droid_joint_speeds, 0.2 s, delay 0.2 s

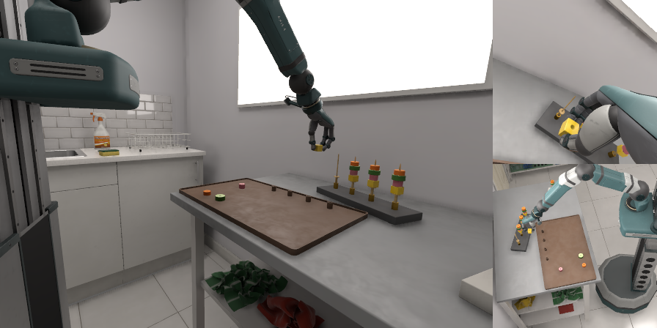R joints -8 55 85 3 13, 724 119 191, -1 14 -99, 100 -4 -1, 20, tips 16 29 125, 24 64 125, 6 65 126. Torso joints 845. Base. Camera 185 -549 257, 37 92 -16, 93 -37 2

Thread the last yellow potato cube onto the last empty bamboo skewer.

[0.02, 0.52, -1.16, 0.65, 0.03, 0.94, 0.000, 0.000, 0.000, 0.000, 0.000, 0.000, 0.000, 0.000, 0.000, 0.000, 0.000, 0.000, 0.00]
